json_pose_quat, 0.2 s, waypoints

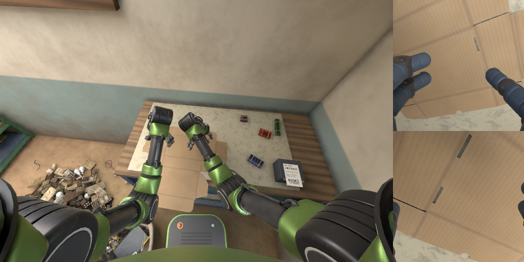R 549 -25 936, -3 2 -100, -45 89 3, 126, tips 0 -75 146, 12 74 147, -12 74 147. L 514 171 1016, -8 -11 -99, 57 81 -14, 59, tips 0 39 145, 12 -37 146, -12 -37 146. Base. Head 0 56. Camera 105 1 1718, 56 0 -83, 0 -100 0
{"right": {"position": [0.549, -0.025, 0.936], "rotation": [0.012, 0.229, -0.973, -0.011], "gripper": 0.126, "thumb": [0.000, -0.075, 0.146], "index": [0.012, 0.074, 0.147], "middle": [-0.012, 0.074, 0.147]}, "left": {"position": [0.514, 0.171, 1.016], "rotation": [0.020, -0.301, -0.951, 0.065], "gripper": 0.059, "thumb": [0.000, 0.039, 0.145], "index": [0.012, -0.037, 0.146], "middle": [-0.012, -0.037, 0.146]}, "base": [0.000, 0.000, 0.000], "head": [0.000, 0.979]}

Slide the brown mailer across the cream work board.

{"right": {"position": [0.548, 0.003, 0.896], "rotation": [0.001, 0.220, -0.976, 0.003]}, "head": [0.002, 0.978]}
